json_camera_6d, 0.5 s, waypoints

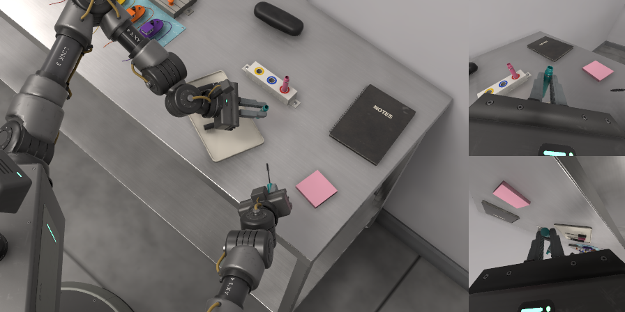R 84 82 1549, 17 -35 92, -91 30 28, 13. L 67 -115 1637, 90 7 43, 3 97 -23, 14. Camera 2326, 5 -49 -87
{"right": {"position": [0.084, 0.082, 1.549], "rotation": [0.371, 0.887, 0.275, -0.914, 0.296, 0.278], "gripper": 0.013}, "left": {"position": [0.067, -0.115, 1.637], "rotation": [0.434, -0.221, -0.873, 0.033, 0.973, -0.230], "gripper": 0.014}}

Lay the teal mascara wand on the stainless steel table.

{"right": {"position": [0.093, 0.083, 1.602], "rotation": [-0.071, 0.900, 0.430, -0.996, -0.084, 0.011], "gripper": 0.000}, "left": {"position": [0.069, -0.182, 1.669], "rotation": [0.248, -0.552, -0.796, 0.472, 0.787, -0.398], "gripper": 0.000}}
